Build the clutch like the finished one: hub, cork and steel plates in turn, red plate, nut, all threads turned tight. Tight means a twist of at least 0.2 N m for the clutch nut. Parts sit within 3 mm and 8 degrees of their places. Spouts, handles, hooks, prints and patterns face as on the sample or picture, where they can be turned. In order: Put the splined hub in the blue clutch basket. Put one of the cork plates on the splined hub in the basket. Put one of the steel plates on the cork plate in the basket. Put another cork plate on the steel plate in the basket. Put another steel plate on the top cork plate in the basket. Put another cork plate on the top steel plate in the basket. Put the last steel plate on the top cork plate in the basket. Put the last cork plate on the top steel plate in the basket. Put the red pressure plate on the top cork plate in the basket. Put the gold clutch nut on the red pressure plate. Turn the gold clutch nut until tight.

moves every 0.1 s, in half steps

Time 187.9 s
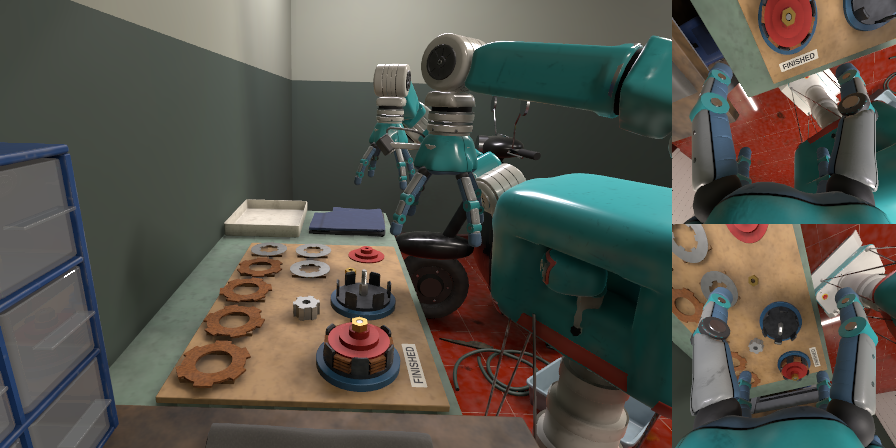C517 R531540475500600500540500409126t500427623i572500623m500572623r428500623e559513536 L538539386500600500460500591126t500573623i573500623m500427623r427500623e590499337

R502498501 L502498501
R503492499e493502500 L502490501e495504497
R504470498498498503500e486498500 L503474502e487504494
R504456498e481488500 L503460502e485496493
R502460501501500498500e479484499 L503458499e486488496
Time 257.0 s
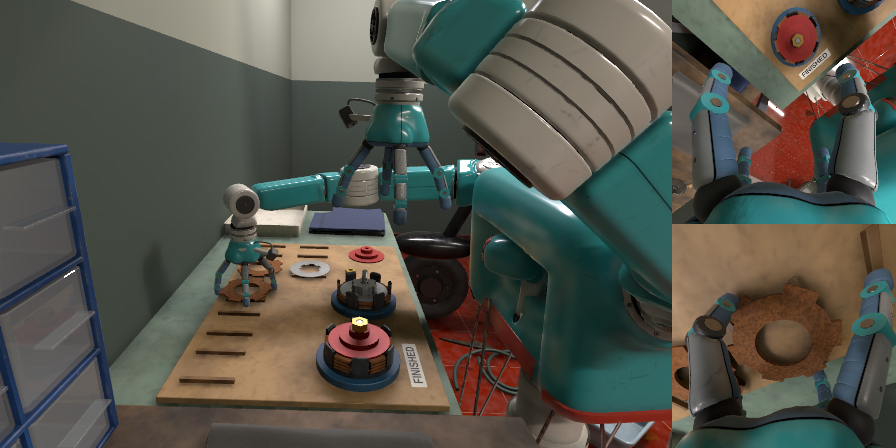C517 R450605463501600500402501478116t500435624i591500612m500563624r408500612e516547488 L519529379499600500500500600126t500573623i573500623m500427623r427500623e533496311

R503482499i495500504r505500504
R503464499i494500504r506500504e500476504
R508442498i494500504r506500504
R525426497500496500500i494500504r506500504
R549420493500492500500i494500503r506500503
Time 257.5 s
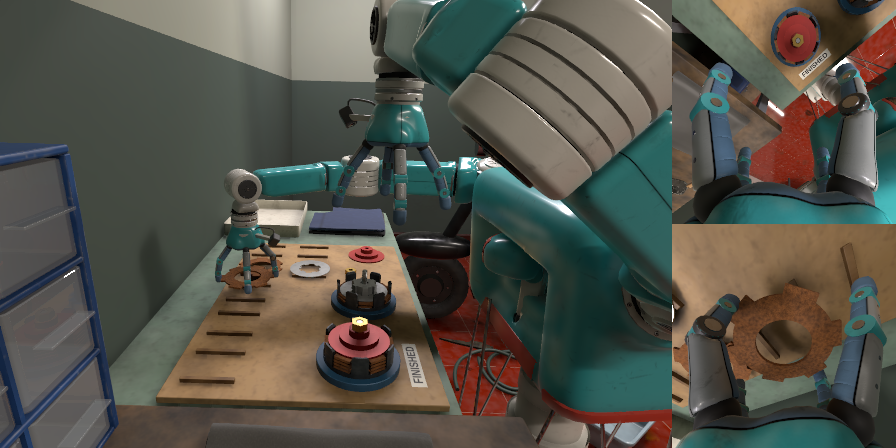C517 R452595462501600500403501477115t500435624i584500618m500564624r416500618e517541492 L519529379499600500500500600126t500573623i573500623m500427623r427500623e533496311

R573426490500488500500i495500503r506500503
R594448486500486500500
R608470486500486500500i497500502r505500502e532476573
R613486487500486500500
R614494485498486499500i499500500
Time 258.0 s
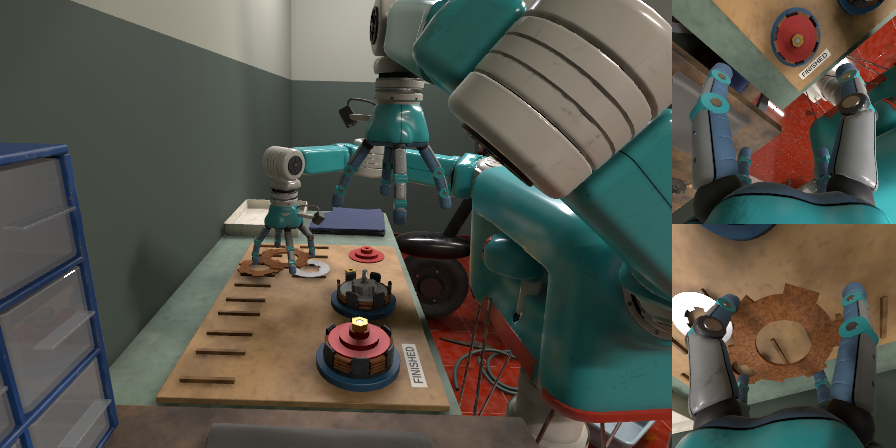C517 R476583459500600501406500465115t500435624i578500621m500564624r424500621e525533511 L519529379499600500500500600126t500573623i573500623m500427623r427500623e533495311

R614498485499486497500
R611498486499486497500
R614498485498486499500i499500500
R610500485500488500500
R607508485501492498500e512492515
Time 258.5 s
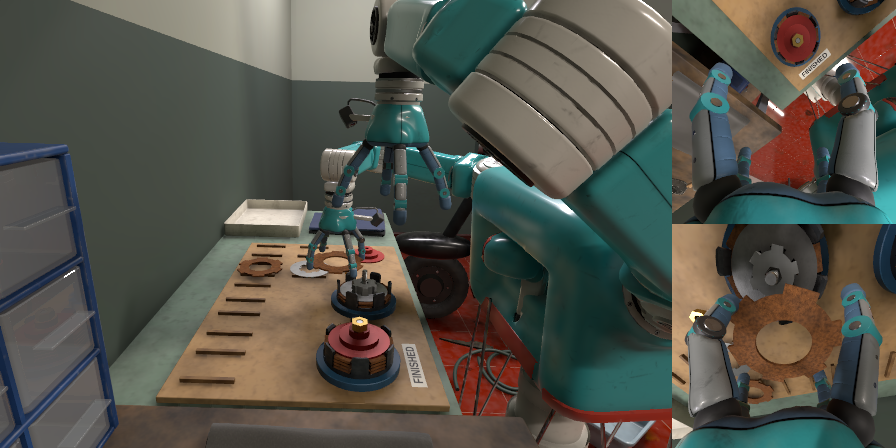C517 R505583455499600501411500454115t500435624i577500621m500564624r425500621e532533522 L519529379499600500500500600126t500573623i573500623m500427623r427500623e533496311

R586522488
R556534493498498499500
R528532497
R513526499
R504514498
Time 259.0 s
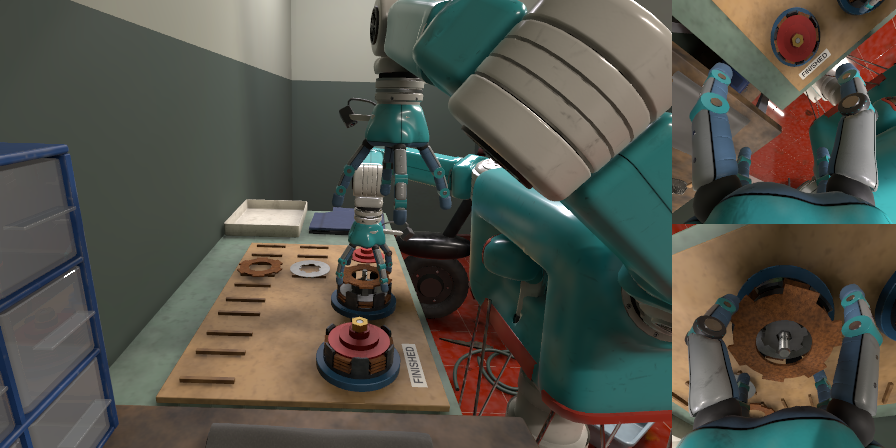C517 R519591454500600501412500452115t500435624i576500621m500564624r425500621e533535524 L519529379499600500500500600126t500573623i573500623m500427623r427500623e533496311

R501504498501500498500
hold
hold
hold
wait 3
R502500501499500502500
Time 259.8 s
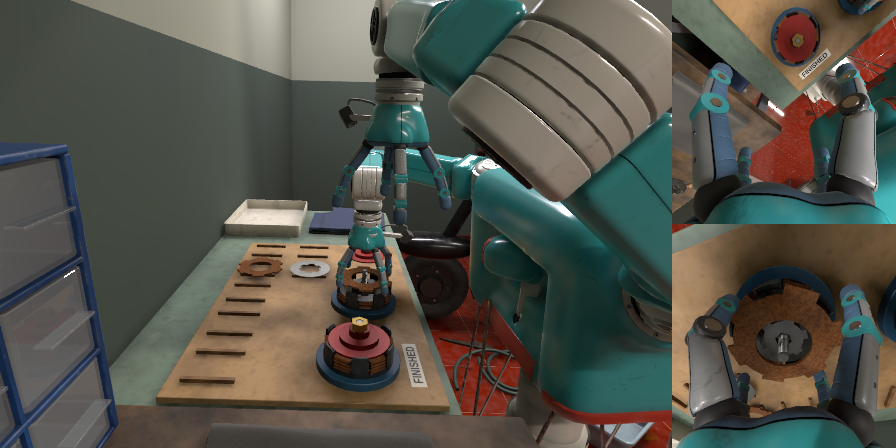C517 R519592453500600501412501452115t500435624i576500621m500564624r425500621e532536523 L519529379499600500500500600126t500573623i573500623m500427623r427500623e533496311

R499504502497500501500
R501510503
R502512501
R503516499
R501518498
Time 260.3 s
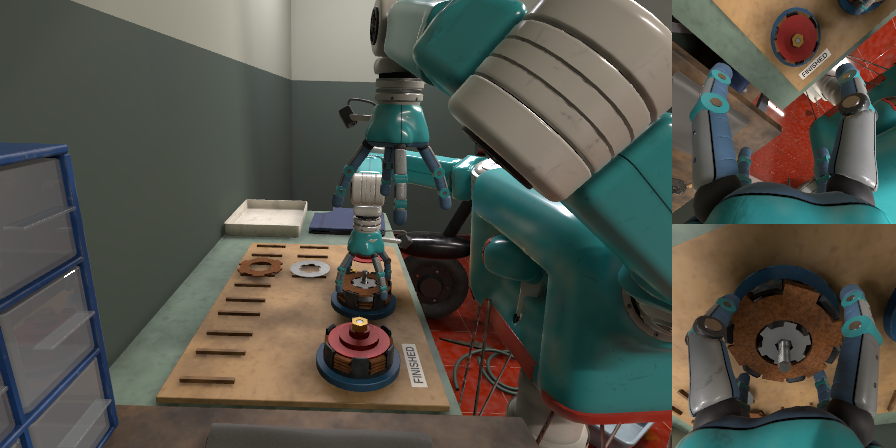C517 R518596454500600500412500452115t500435624i576500621m500564624r425500621e533538524 L519529379499600500500500600126t500573623i573500623m500427623r427500623e533496311

R502516501
R500510500
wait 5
Rt500510502m500485502
Rt500499500m500500501
R502494501t500499500m500502500
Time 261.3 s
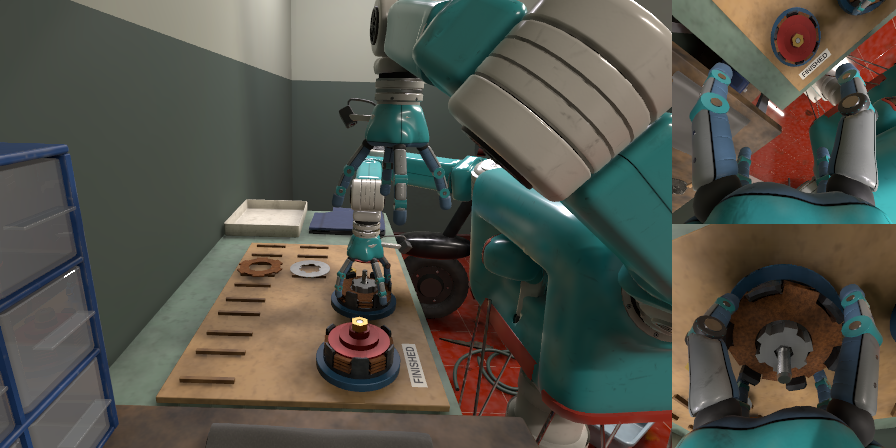C517 R518598454500600500412500452117t500434624i576500621m500564624r425500621e533540524 L519529379499600500500500600126t500573623i573500623m500427623r427500623e533496311

R502490501t500498500m500503500
R503484499t500498500m500502500
R503476499i501500499r499500499
R499458502t500498500i510500495m500502500r489500495
R495442508i514500492r486500492
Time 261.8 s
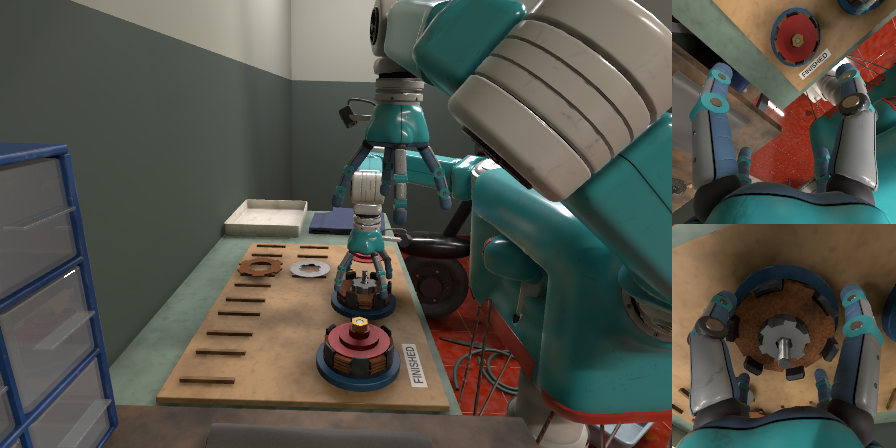C517 R518595454500600500412500452123t500431624i577500621m500568624r424500621e533537524 L519529379499600500500500600126t500573623i573500623m500427623r427500623e533496311

R475440532500504500500r488500493
R455450556500508500500i511500492m500501499r489500492
R440470576500510500500i508500494r491500494
R435488584502512501500i506500495r493500495
R435496587502514501500
